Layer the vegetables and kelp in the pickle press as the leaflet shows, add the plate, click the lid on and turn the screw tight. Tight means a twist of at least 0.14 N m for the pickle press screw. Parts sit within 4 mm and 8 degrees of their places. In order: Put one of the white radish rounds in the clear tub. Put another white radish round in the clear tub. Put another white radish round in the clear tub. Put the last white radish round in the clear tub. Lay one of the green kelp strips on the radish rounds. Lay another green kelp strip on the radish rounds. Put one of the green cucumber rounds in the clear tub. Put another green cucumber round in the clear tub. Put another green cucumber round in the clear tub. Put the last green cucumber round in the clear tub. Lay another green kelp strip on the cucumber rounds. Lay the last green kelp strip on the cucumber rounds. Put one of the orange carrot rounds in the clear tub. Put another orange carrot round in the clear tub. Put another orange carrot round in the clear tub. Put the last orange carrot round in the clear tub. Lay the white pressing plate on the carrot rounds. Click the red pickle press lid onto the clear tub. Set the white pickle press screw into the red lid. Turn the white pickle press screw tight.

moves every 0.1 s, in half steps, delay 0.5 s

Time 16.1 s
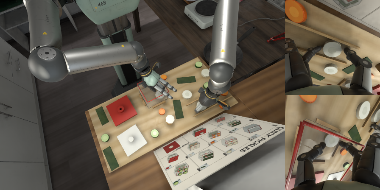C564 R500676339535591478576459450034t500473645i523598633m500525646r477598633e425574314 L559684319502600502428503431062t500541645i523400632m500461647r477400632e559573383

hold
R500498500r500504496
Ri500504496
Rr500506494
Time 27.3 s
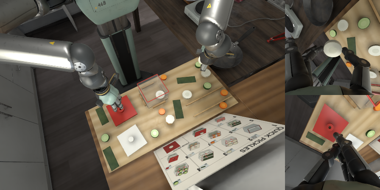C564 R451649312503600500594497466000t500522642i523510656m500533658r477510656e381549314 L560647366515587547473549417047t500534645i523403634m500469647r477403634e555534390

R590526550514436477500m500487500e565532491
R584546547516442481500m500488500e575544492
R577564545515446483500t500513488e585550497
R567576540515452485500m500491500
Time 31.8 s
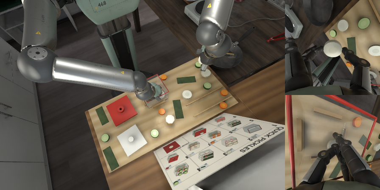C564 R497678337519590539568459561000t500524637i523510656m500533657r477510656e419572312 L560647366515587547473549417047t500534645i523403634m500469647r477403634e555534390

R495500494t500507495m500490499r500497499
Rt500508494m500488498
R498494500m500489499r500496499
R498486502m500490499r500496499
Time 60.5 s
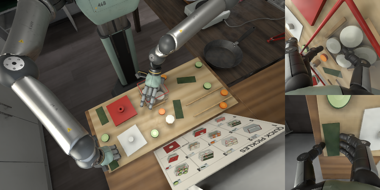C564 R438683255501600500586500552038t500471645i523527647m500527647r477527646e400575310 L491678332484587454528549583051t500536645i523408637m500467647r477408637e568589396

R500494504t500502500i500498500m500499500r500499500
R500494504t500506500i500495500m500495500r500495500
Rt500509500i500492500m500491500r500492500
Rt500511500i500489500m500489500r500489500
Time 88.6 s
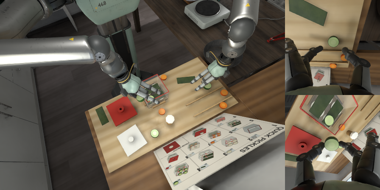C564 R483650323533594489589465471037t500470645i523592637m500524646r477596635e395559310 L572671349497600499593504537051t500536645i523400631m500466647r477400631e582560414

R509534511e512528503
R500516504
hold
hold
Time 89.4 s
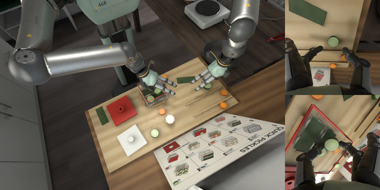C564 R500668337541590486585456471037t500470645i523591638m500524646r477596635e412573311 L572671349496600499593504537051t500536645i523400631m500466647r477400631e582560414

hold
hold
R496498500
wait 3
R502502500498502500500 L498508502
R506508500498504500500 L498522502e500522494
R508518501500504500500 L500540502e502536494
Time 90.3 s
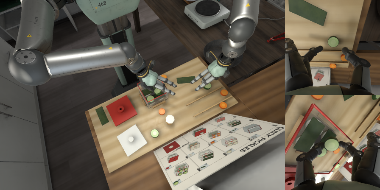C564 R500668337541590486585456471037t500470645i523591638m500524646r477596635e412573311 L572671349496600499593504537051t500536645i523400631m500466647r477400631e582560414

R506522500 L500550502e497542488
R500522502500502498500 L498544500e497530486
R498514502t500503499m500496499 L496528500
R496504502t500501500m500499500 L496510502
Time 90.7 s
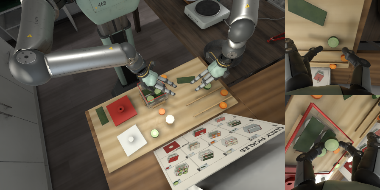C564 R500669337541590485585456470037t500470645i523591638m500524646r477596635e413574311 L572673349497600499593504536051t500536645i523400631m500466647r477400631e582562414

Rt500499500m500501500
L498498502498500500500
Rt500499500m500501500
Rt500498500m500501500
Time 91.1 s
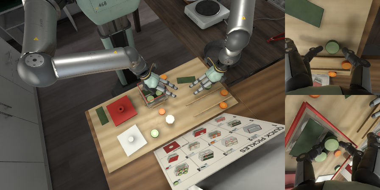C564 R502674336541590485584456469037t500470645i523591638m500524646r477596635e414577312 L572683349497600499593504537051t500536645i523400631m500466647r477400631e581568412

Rm500501500
hold
Ri500505497m500503500r500503498
Rt500501500i500508495r500504496
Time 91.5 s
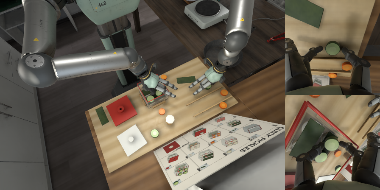C564 R501674337542590484584456469039t500469645i523591638m500526647r477596635e414577312 L572683350497600498593504536051t500536645i523400631m500466647r477400631e581568412

Ri500509494r500505496
Ri500506495 Lt500498500i500498498m500502500r500498498
R498486500t500501500i500504497 Lt500495500m500505500
R498468500t500499500i500503497m500502500r500504496 Lt500491500m500509500
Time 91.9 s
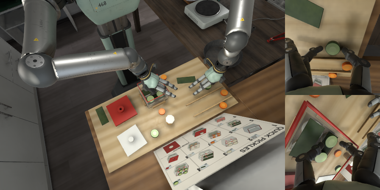C564 R501674337542590485584456469042t500467645i523592637m500527647r477596635e414577312 L572683349497600498593504536051t500536645i523400631m500466647r477400631e581568412

R496442500t500496500m500505500 Lt500489500m500511500
R496422496500498502500r500503497e496444498 Lt500497499i500498498m500505499r500498498
R494416477501496506500t500497500e488432499 Lt500497499i500501500m500504499r500501500
R492424455503492510500 L498496502t500498499i500501501m500505498r500501501
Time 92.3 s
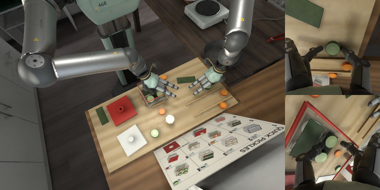C564 R501673337542590485584456469043t500468645i523600632m500529647r477600632e414577312 L572683349497600498593504536049t500534645i523400632m500468647r477400632e581568412

R488450433505488516500 L496484502t500495499i500501501m500506499r500501501
R487470413506484519500r500504496 L488466499500502500500
R486486404506482521500 L472444498500508504500
R484494402504482522500e522478506 L454426496498512506500i500501501r500501501
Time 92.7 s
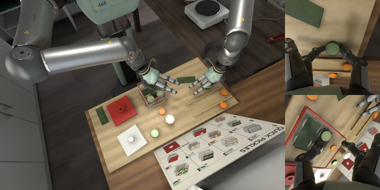C564 R501658334540590485585457470050t500465645i523603629m500533647r477600632e412566311 L572683349497600498593504536038t500529645i523402633m500473647r477402633e581568412

R484504404504484522500e536484507 L440420497497514508500
R488510407502484520500e547490510 L430422498497516510500
R485528410502484520500 L424426496497518510500
R487544417500486518500 L420434493499520510500
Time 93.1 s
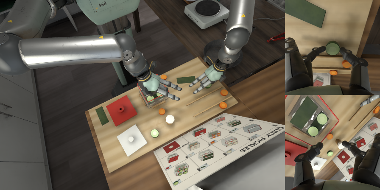C564 R498651317529595493593470479051t500465645i523603629m500534647r477600632e408559311 L569676349495600498594505534037t500528645i523403634m500474647r477403634e582565414

R490562431499488516500 L412448491499522512500
R491568445499490512500 L404464492499524514500e483486468
R493554469500494506500 L400482492501524516500e479494460
R495532488498498502500 L398492492501524516500e478502456
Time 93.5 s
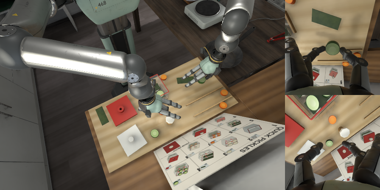C564 R495654296513599499599487490051t500465645i523603629m500534647r477600632e418557313 L554660348488599496597512522037t500528645i523404635m500474647r477404635e582557416

R498514498 L398498494501526514500
R498504502 L396498491501526514500
L399502490501524516500
L401508490501524516500
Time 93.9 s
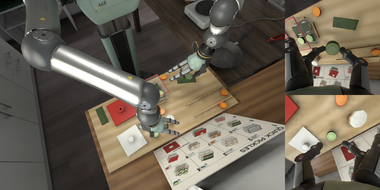C564 R493667284504600501600496498051t500465645i523603629m500534647r477600632e430565316 L534652345478598499597522505037t500528645i523404635m500474647r477404635e579554410

R498500502 L404526490503522514500
L410544491503522512500e453536438
L424562492501518512500e456540446
L440570495501514510500e459550456
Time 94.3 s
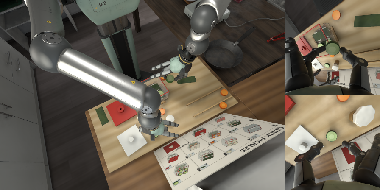C564 R493669283504600500600496498051t500465645i523603629m500534647r477600632e430566316 L512652343468595505594533487037t500528645i523404635m500474647r477404635e573556400

L466556499501508506500e474542470
L486534501
L496514502
L500506504
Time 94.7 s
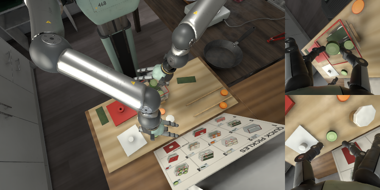C564 R493670283504600500600496498051t500465645i523603629m500534647r477600632e430566316 L492661341460591513587542473037t500528645i523404635m500474647r477404635e563564387

hold
hold
R498498502
hold
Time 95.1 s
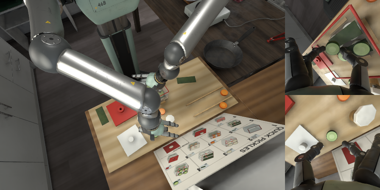C564 R493670283504600500600496498051t500465645i523603629m500534647r477600632e430566316 L488670341458590515585544470037t500528645i523404635m500474647r477404635e559570383

hold
hold
hold
R500498504
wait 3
R498508504 L496502504
R500522506500498502500 L492506503
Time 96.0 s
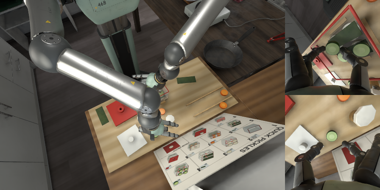C564 R493669283504600500600496498051t500465645i523603629m500534647r477600632e430566316 L488670341458590515585544470037t500528645i523404635m500474647r477404635e559570383

R500540504 L490512503500502500500
R500552502 L494518503
R498546502 L496518504
R498528504 L498512502t500497500m500505499
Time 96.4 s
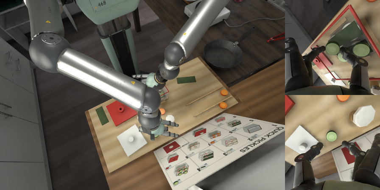C564 R493670283504600500600496498051t500465645i523603629m500534647r477600632e430567316 L488671341458590515585544470037t500528645i523404635m500474647r477404635e559570383

R498512504 L498506502t500499500m500502500
Lt500501500m500499500
hold
Lt500501500m500499500
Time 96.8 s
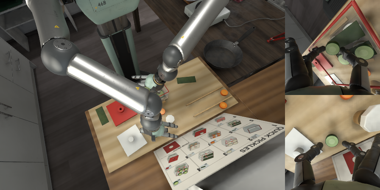C564 R493680283503600500600497499051t500465645i523603629m500534647r477600632e434573318 L486674341459590515584544469037t500528645i523404635m500474647r477404635e558572382

Lt500501500m500499500
Lt500502500m500498500
Lm500499500
Lt500501500i500498498m500499500r500498498
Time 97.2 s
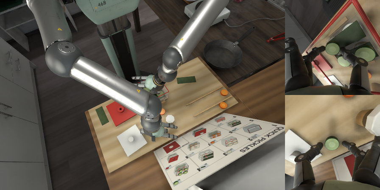C564 R493682284503600500600497499051t500465645i523603629m500534647r477600632e434575318 L486675341459590515584544469039t500529645i523404635m500472647r477404635e558573382

Li500496496r500496496
hold
Li500496497r500496497
Li500497498r500497498
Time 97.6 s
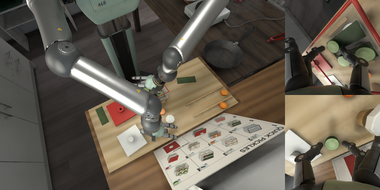C564 R493682284503600500600497499051t500465645i523603629m500534647r477600632e434575318 L486675341459590515584544469042t500531645i523404635m500471647r477404635e558573382

Rt500502500m500498500r500503498 L500496502i500496497r500496497
Rt500505500m500494500 L500484502i500496496r500496496
Rt500509500m500491500 L500468504i500496496r500496496
Rt500511500m500489500 L509442507498506496500i500496496r500496496
Rt500503500i500498502m500495499r500499501 L521420512499514494500i500498498r500498498
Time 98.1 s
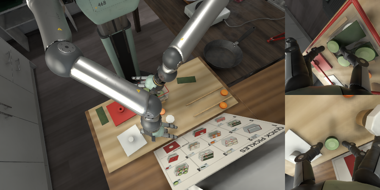C564 R493682284503600500600497499051t500465645i523603629m500534647r477600632e434575318 L486675341459590515584544469042t500531645i523403634m500471647r477403634e558573382

Rt500503499i500495504m500495498r500495504 L539414515497524492500
R498496502t500502499i500494505r500494505 L554420523493534489500e505420516
R498486502t500505499i500494505m500493499r500494505 L570434528491542485500e502416520
R498470504i500494504m500494499r500494505 L582450531489548485500i500498498r500498498e502424524
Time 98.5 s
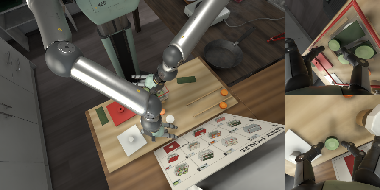C564 R493682284503600500600497499040t500470645i523603629m500528647r477602630e434575318 L487671342459590515584544469042t500531645i523402633m500471647r477402633e559569383

R498444504i500494504 L587472535487554485500
R497422508500498498500r500498502 L591488538485556485500
R498410522500488496500i500498502r500501499e475436492 L593496538483556487500i500496497r500496497
R497410540500478494500 L593500536483556489500
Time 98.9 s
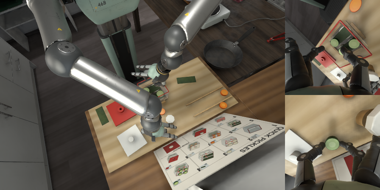C564 R493682284503600500600497499037t500471645i523598633m500526646r477598633e434574318 L497653345469593518579536450042t500531645i523403634m500471647r477403634e561552388

R499418560503466490500 L593500536481556490500
R498434574503456486500 L589498536481552492500i500496496r500496496e548502572
R499454586505450482500 L576498530482546495500i500496496r500496496e548512572
R498472592507446483500 L560500525486536497500e539520561
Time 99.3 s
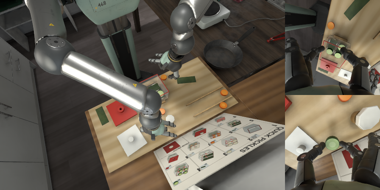C564 R493668285504600500600496500036t500472645i523592637m500526647r477594637e428563316 L517648352487598517555521419042t500531645i523405636m500471647r477405635e566541396

R498486596511442483500 L535504513492522497500e527522538
R498498596513442483500 L514506505496508498500e513522513
R500506596513442485500 L502504500498502498500
R500512596515442487500
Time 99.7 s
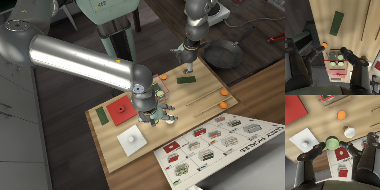C564 R494652298513599503595487528036t500472645i523591638m500526647r477591638e416553313 L537648359498600505520506402042t500531645i523401632m500471647r477401632e575540412

R500528592515446487500e518522500 L498500502500500500500
R501546584515452489500e528528500
R500562572515458493500 L498498502
R500568552510468495500
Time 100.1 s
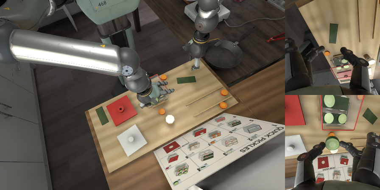C564 R494650320521596518573473563036t500472645i523591638m500526647r477591638e410552312 L545649362500600500506500400042t500531645i523402633m500471647r477401633e580543418

R499554532506482497500
R499532514502492498500
R498514504
R496506504500500500500
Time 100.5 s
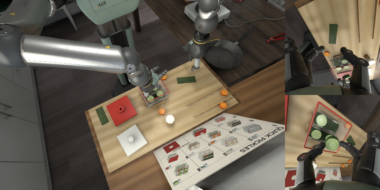C564 R495658339518592535540460583036t500472645i523591638m500526647r477591638e416558312 L545649362500600500506500400042t500531645i523402633m500471647r477401633e580544418

hold
hold
R498498500
hold
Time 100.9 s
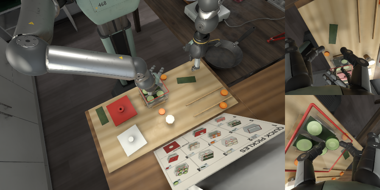C564 R495668345514590541529456585036t500472645i523591638m500526647r477591638e419564313 L545649362500600500506500400042t500531645i523402633m500471647r477401633e580544418

hold
hold
hold
hold
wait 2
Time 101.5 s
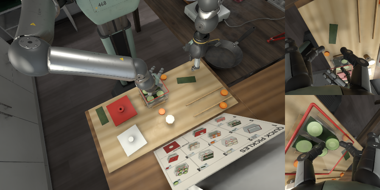C564 R495669345514590541529456585036t500472645i523591638m500526647r477591638e419565313 L544649362500600500506500400042t500531645i523402633m500471647r477401633e580544418

R498508506
R499518510
R499524508
R498522502t500503499m500496499
R498512500t500501500m500499500r500501499
Rt500499500m500501500r500501500
R498498502 L496498502
Rt500499500m500501500
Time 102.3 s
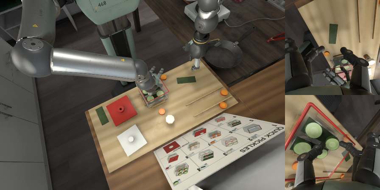C564 R495672346514590541529456585036t500472645i523591638m500526647r477591638e421567313 L544649362500600500506500400042t500531645i523402633m500471647r477401633e580544418

Rt500499500r500501500
Rt500498500m500502500r500498501
Rm500501500r500499501
Ri500504497m500501500r500503497
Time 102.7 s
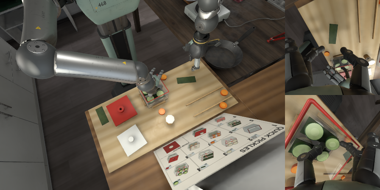C564 R495674346514590541529456585039t500471645i523591638m500528647r477590639e421568313 L544649362500600500506500400042t500531645i523402633m500471647r477401633e579544418

Ri500507494r500506496
Ri500509493r500510492
Ri500507494r500508494
Ri500505496r500505496
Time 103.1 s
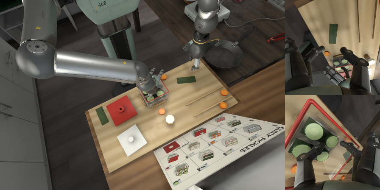C564 R495674346514590541529456585041t500469645i523591638m500529647r477588640e421568313 L544649362500600500506500400042t500531645i523402633m500471647r477401633e579544418

Rr500504497
Rr500505496
R498500500i500501499r500506495
hold
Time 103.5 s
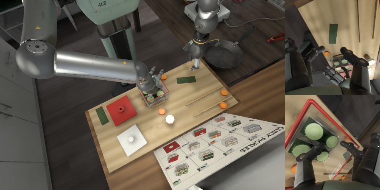C564 R495674346514590541529456585042t500469645i523599632m500529647r477594636e421568313 L544649362500600500506500400042t500531645i523402633m500471647r477401633e579544418

hold
hold
Lt500502501i500497498m500498501r500497498
Lt500513504i500503503m500487503r500503503
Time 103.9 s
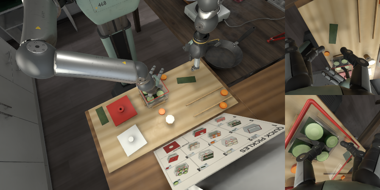C564 R495674346514590541529456585042t500469645i523602630m500529647r477600632e421568313 L544649362500600500506500400042t500531645i523402633m500471647r477401633e579544418

Lt500525504i500511508m500471503r500511508
Lt500537501i500519512m500466500r500519512
Lt500532497i500517510m500468496r500517510
Lt500522496i500514507m500480496r500514507
Lt500513496i500509504r500509504
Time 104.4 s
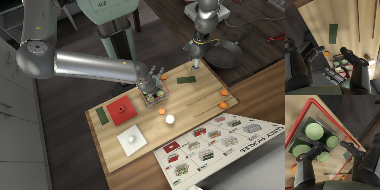C564 R495674346514590541529456585042t500469645i523602629m500529647r477603629e421568313 L544649362500600500506500400045t500532645i523401632m500470648r477401632e579544418

Lt500509497i500506502r500506502
Lt500505499
R498490502 L498500500t500498499i500505500m500503500r500505500
R498476502 L498504500t500493500i500507500m500507500r500507500
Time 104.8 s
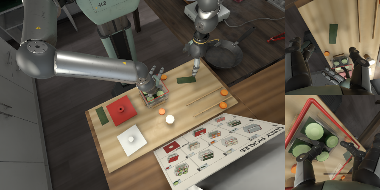C564 R495674346514590541529456585042t500469645i523602629m500529647r477603629e421568313 L544649362500600500506500400115t500566648i523419644m500433648r477418644e579544418

R496450500500498500500 L498508502t500489500i500509500m500510500r500509500
R492422497500496500500e488446501 L496508502t500490500i500510500m500511500r500510500
R479406490498484502500 L496508502t500491500i500511500m500510500r500511500
R459408481494464501500 L498510502t500493500i500511500m500511500r500511500
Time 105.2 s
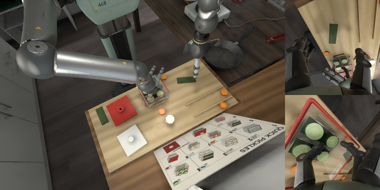C564 R495674346514590541529456585042t500469645i523602629m500529647r477603629e421568313 L544649362500600500506500400126t500576645i523426647m500426647r477426647e579544418

R438426471490444501500 L498514502t500494500i500511500m500511500r500511500
R421454461486426501500 L498516502t500494499i500511500m500511500r500511500
R413480455484418501500 L498514502t500493499i500511500m500510500r500511500
R409492454484414497500 L498516502t500493499i500511500m500511500r500512500
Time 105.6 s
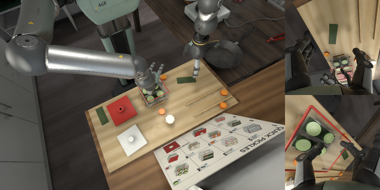C564 R495661346513590541527457586042t500469645i523602629m500529647r477603629e418557313 L544651362500600500506500400108t500564646i523438647m500439647r477438647e580545417

R406498454484412495500e483462511 L498518502t500492500i500512500m500511500r500512500
R405498456487414493500e458486497 L496518502t500491500i500512500m500511500r500512500
R405500456489416489500e437500489 L496518500t500490500i500512500m500511500r500512500
R404500454489414487500e415510485 L498518500t500489500i500510500m500511500r500506500
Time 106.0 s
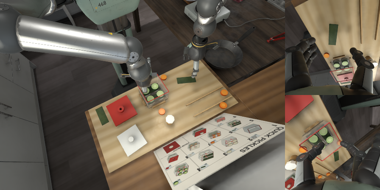C564 R480648338496594535485465592042t500469645i523602629m500529647r477603629e417540317 L544655362500600500506500400088t500557646i523451647m500451647r477451647e580547416

R404498454491414487500e399512490 L498518500t500490500i500505500m500506500r500505500
R406498454493414485500e384518496 L496518502t500490500i500504500m500504500r500504500
R406498454497416484500e371522505 L498516502t500489500e502524498
R404500454499414484500e360534516 L498516502t500499500m500502500r500501500e506530499
